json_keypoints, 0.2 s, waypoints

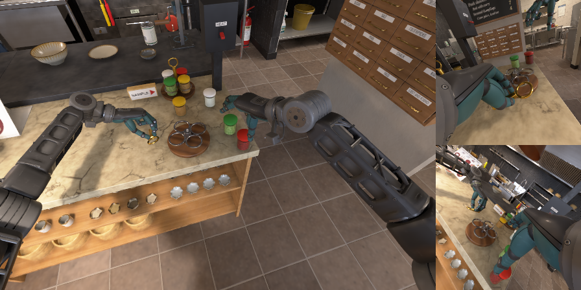R 653 81 199, 18 29 -94, 49 80 34, 96, tips 15 -12 123, 24 105 124, 6 106 125, -10 40 66. L 641 395 67, -5 -47 -88, -73 62 -29, 10, tips 15 -34 124, 24 -59 126, 7 -59 125, -10 -42 56. Head 16 52. Camera 233 21 626, 60 17 -78, 27 -96 0
{"right": {"points": [631.7, 45.5, 312.1, 625.2, 34.1, 179.5, 681.6, 127.3, 219.5], "thumb": [15.0, -12.3, 123.0], "index": [23.7, 105.4, 124.3], "middle": [6.0, 106.3, 125.3], "ring": [-10.1, 40.1, 66.2]}, "left": {"points": [647.4, 452.2, 172.6, 629.9, 404.8, 62.8, 651.6, 386.2, 71.4], "thumb": [14.8, -34.4, 124.2], "index": [23.9, -58.9, 125.8], "middle": [6.5, -59.4, 125.2], "ring": [-9.9, -42.1, 55.8]}, "head": [0.277, 0.900]}

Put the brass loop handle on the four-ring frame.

{"right": {"points": [631.6, 45.7, 312.1, 625.1, 34.4, 179.4, 681.5, 127.6, 219.4], "thumb": [14.9, -12.0, 123.1], "index": [23.1, 105.6, 124.3], "middle": [5.9, 106.3, 125.3], "ring": [-10.2, 39.8, 66.6]}, "left": {"points": [652.7, 450.6, 178.4, 641.2, 385.3, 77.9, 657.1, 375.3, 84.5], "thumb": [16.9, -47.8, 120.0], "index": [22.3, -50.4, 122.8], "middle": [6.1, -53.0, 122.4], "ring": [-10.8, -42.8, 55.3]}}
